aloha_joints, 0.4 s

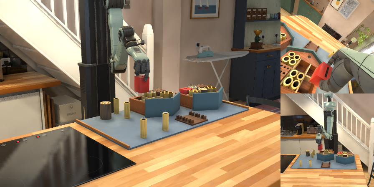R joints 30 3 134 10 -101 -12, 483 -169 1137, 1 -1 -100, 97 -22 1, 34, tips 20 19 148, 20 92 150, 8 53 78, -13 51 69. Torso joints 831. Base. Camera 1713 -1405 1494, -69 68 -25, 71 71 0
[0.519, 0.054, 2.344, 0.174, -1.760, -0.208, 0.30, 0.020, 0.019, 0.148, 0.020, 0.092, 0.150, 0.008, 0.053, 0.078, -0.013, 0.051, 0.069, 0.831, 0.000, 0.000, 0.000]

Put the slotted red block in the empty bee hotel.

[0.548, -0.008, 2.390, 0.261, -1.775, -0.309, 0.17, 0.020, 0.026, 0.148, 0.021, 0.085, 0.149, 0.008, 0.053, 0.078, -0.013, 0.051, 0.069, 0.831, 0.000, 0.000, 0.000]
